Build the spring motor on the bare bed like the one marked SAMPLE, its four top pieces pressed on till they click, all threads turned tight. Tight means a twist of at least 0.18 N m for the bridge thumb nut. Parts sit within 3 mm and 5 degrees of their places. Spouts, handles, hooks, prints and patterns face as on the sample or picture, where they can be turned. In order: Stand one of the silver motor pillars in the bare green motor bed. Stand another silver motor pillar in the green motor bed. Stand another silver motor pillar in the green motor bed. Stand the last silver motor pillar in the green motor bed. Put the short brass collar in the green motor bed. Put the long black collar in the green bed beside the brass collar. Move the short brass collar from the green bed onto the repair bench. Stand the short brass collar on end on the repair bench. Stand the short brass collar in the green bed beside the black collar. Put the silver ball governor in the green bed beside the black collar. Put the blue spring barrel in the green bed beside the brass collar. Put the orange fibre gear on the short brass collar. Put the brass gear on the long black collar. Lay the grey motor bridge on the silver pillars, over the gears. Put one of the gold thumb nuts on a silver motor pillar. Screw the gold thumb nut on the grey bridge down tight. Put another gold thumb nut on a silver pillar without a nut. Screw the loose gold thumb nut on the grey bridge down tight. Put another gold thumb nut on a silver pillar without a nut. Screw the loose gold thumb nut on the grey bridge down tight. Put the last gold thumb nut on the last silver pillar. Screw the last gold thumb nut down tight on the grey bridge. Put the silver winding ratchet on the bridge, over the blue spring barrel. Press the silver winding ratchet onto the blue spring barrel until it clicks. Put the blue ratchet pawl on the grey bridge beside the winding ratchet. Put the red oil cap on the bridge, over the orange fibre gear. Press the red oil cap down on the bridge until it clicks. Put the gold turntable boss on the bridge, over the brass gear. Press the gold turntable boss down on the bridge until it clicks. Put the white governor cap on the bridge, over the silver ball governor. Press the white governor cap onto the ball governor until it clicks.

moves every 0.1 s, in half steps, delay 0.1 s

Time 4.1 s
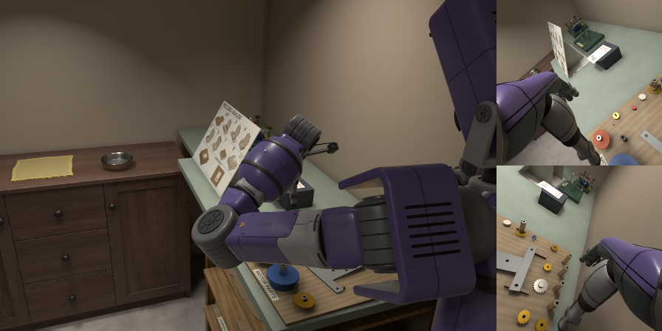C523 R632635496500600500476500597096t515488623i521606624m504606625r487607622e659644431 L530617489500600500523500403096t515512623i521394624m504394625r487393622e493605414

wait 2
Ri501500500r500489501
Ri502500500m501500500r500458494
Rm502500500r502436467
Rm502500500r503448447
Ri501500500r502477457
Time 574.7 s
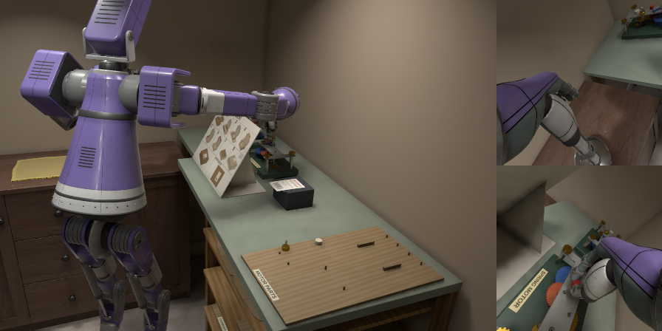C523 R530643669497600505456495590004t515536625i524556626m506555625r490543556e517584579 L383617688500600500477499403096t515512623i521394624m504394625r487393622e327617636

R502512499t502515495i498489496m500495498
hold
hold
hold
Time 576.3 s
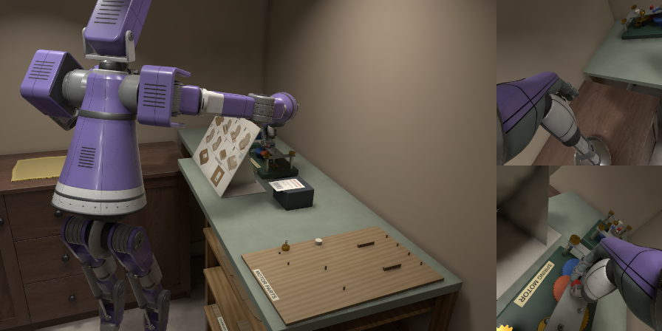C523 R529651669497600498456501590004t515536625i525556626m507555625r490543556e514588585 L383617688500600500477499403096t515512623i521394624m504394625r487393622e327617636

R500500500
hold
hold
hold
hold
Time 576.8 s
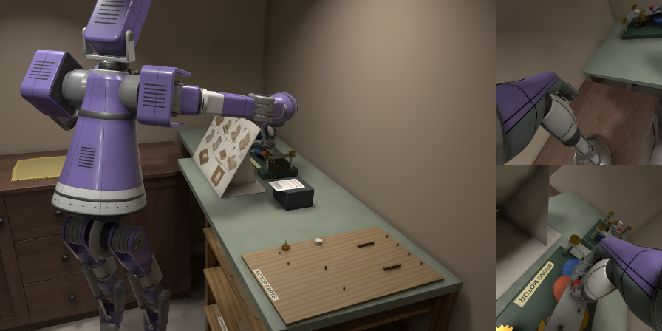C523 R529651669497600497456501590004t515536625i525556626m507555625r490543556e514588585 L383617688500600499477499403096t515512623i521394624m504394625r487393622e327617636

hold
Rt502510497i498493498m500497499
Rt501502500i499498500m500499500
Rt500499500i500501500m500501500
Rt500499500m500501500
Rt500498499i500502499m500502499
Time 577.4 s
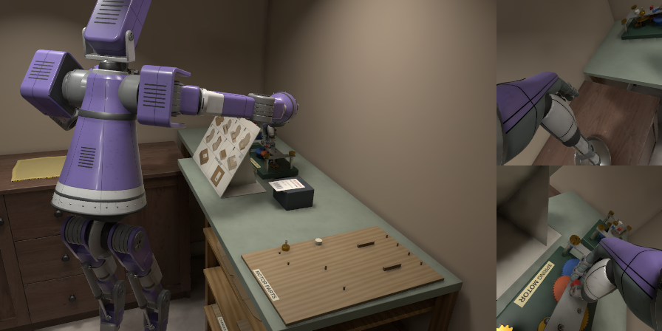C523 R529651669497600498456501590006t515535625i525557627m507556626r490543556e514588585 L383617688500600500477499403096t515512623i521394624m504394625r487393622e327617636

Rt500498500i500503500m500503500
Rt500495500i500507500m500506500r500499502
Rt500497500i499506499m500506500r500498506
Rt500499500i499503499m500503500r500497507
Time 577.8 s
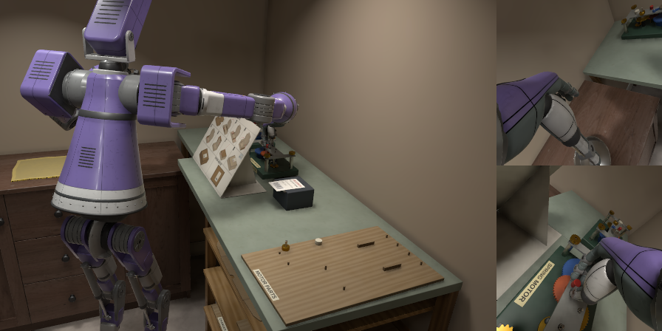C523 R529651669497600497456501590011t515533625i525559626m507559625r490543556e514588585 L383617688500600499477499403096t515512623i521394624m504394625r487393622e327617636

Ri499500500r500498506
R498498501i500499500r500499504
R498488501r500500503
R500480500503500501500
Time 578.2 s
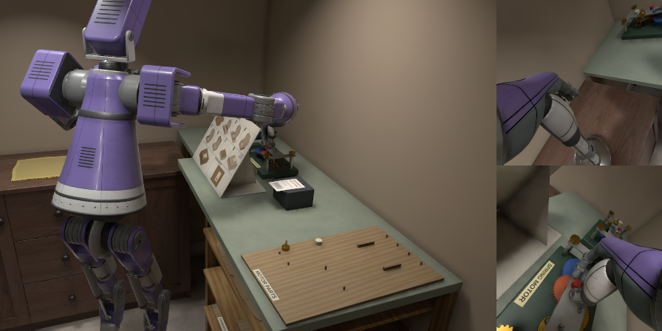C523 R529651669497600497456501590017t515531625i524563626m507563625r490540563e514588585 L383617688500600500477499403096t515512623i521394624m504394625r487393622e327617636

R501480497513500502500
R502484496518500503500t500505500i500497500m500496500
R506492499514500503500t500506500i500496500m500495500
R507496503t500506500i500495500m500495500
